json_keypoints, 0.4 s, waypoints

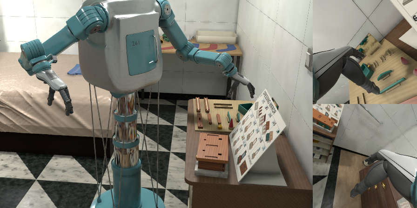R 189 -540 333, -1 1 -100, 100 -1 -1, 96, tips 15 -12 123, 21 106 124, 4 106 125. L 443 430 160, -5 11 -99, -79 -61 -2, 96, tips 15 15 122, 21 -108 123, 4 -109 125. Base. Camera 1206 -1256 832, -58 73 -38, 78 63 1
{"right": {"points": [189.6, -541.2, 453.2, 131.0, -539.8, 333.5, 247.0, -540.9, 332.9], "thumb": [15.0, -12.0, 123.1], "index": [21.2, 105.7, 124.2], "middle": [4.0, 106.3, 125.3]}, "left": {"points": [449.0, 417.3, 279.6, 396.8, 394.4, 159.2, 488.5, 465.4, 161.8], "thumb": [15.0, 14.6, 121.8], "index": [21.3, -107.8, 123.1], "middle": [4.0, -108.8, 124.6]}, "base": [0.0, 0.0, 0.000]}

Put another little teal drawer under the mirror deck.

{"right": {"points": [189.5, -541.1, 453.0, 130.8, -539.8, 333.3, 246.8, -540.8, 332.7], "index": [21.2, 105.6, 124.3]}, "left": {"points": [464.5, 546.3, 221.6, 422.0, 506.1, 101.9, 491.2, 599.2, 102.3], "thumb": [15.1, 13.6, 122.5], "middle": [3.8, -108.5, 124.7]}, "base": [0.1, 0.1, 0.000]}
